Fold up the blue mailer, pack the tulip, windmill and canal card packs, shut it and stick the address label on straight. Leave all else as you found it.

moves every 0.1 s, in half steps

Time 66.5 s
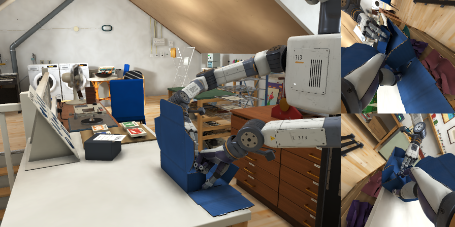C513 R516593508485595472537479409052t517537626i526603625m506606625r490541566l479539560e549538613 L526599454451586484534501406026t515456623i521396625m505435620r490459564l479461559e624540399

hold
hold
hold
hold
R486482500513506498500t498471499i497485499m500485500 L499524496
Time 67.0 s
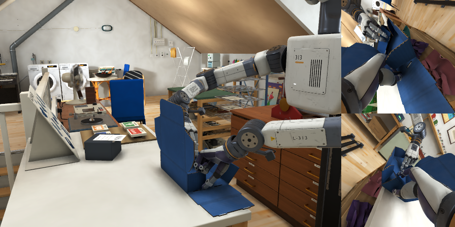C513 R516593508485595472536479409053t517536626i526603625m506605625r490541566l479539560e549538613 L526599454451586484534502406025t515456623i522397625m505435620r490459564l479461559e625540399

R477460499524514496500t498455498i497494500m500497500 L499526496
R486454500524530493500t499456497i497501499m500504500
R507472507516544489500i498509500
R519484509508552487500i499507500 Li499496499
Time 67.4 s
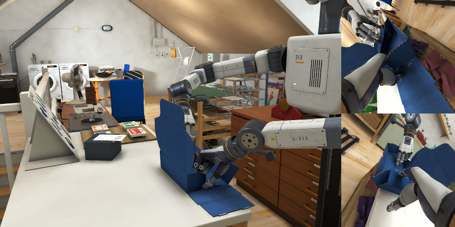C513 R515585509486598487518490402096t515490624i523602625m506605625r490541566l479539560e546530612 L526599454451586484534502406025t515456623i522397625m505435620r490459564l479461559e625540399

R520486508501554487500i499503499e508466529 L499526496i499494498
R521490505496554488500i500502500e511476529 L499526496i499492497
R522492504492554489500 Li500492497
R521496502489554491500i501504499 Li501495498
